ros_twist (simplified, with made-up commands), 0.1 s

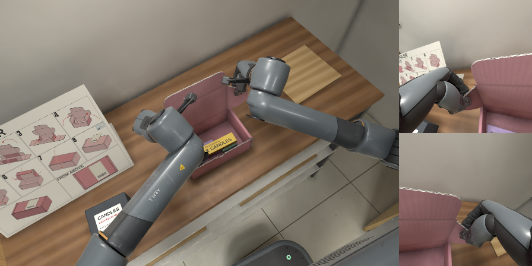R 595 -71 171, 10 21 -97, 88 -47 -1, 0, tips 16 39 123, 24 52 125, 6 52 124, -13 42 57. L 576 177 169, 13 -21 -97, -80 -60 2, 0, tips 16 -39 123, 24 -53 124, 6 -51 124, -14 -43 56. Base. Camera 158 201 858, 46 -15 -88, -43 -90 -7

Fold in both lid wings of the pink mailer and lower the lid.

right_twist: {linear: {x: -0.022, y: 0.011, z: -0.001}, angular: {x: 0.18, y: 0.08, z: -0.68}}
right_gripper: {position: 0.000}
right_thumb: {thumb_x: 0.000, thumb_y: 0.000, thumb_z: 0.000}
right_index: {index_x: 0.000, index_y: 0.000, index_z: 0.000}
right_middle: {middle_x: 0.000, middle_y: 0.000, middle_z: 0.000}
right_ring: {ring_x: 0.000, ring_y: 0.000, ring_z: 0.000}
left_twist: {linear: {x: -0.023, y: -0.012, z: -0.006}, angular: {x: -0.20, y: 0.04, z: 0.63}}
left_gripper: {position: 0.000}
left_thumb: {thumb_x: 0.000, thumb_y: 0.000, thumb_z: 0.000}
left_index: {index_x: 0.000, index_y: 0.000, index_z: 0.000}
left_middle: {middle_x: 0.000, middle_y: 0.000, middle_z: 0.000}
left_ring: {ring_x: 0.000, ring_y: 0.000, ring_z: 0.000}
cmd_vel: {linear: {x: 0.000, y: 0.000}, angular: {z: 0.00}}
